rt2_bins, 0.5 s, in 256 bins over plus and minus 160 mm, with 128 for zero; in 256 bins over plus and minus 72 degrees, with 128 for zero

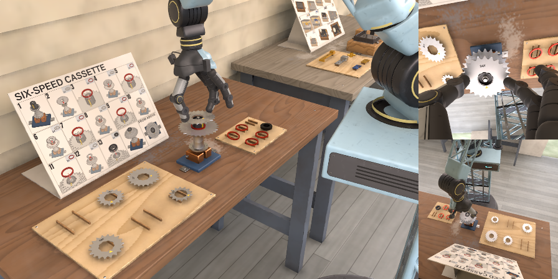R 584 44 160, -13 5 -99, -34 -94 -1, 66, tips 0 -49 176, 30 96 175, 0 40 178, -30 96 175. Camera 19 995 693, 42 -76 -50, -87 -49 0

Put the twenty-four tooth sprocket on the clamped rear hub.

0 126 129 127 128 128 128 170 128 128 128 128 128 128 128 128 128 128 128 128
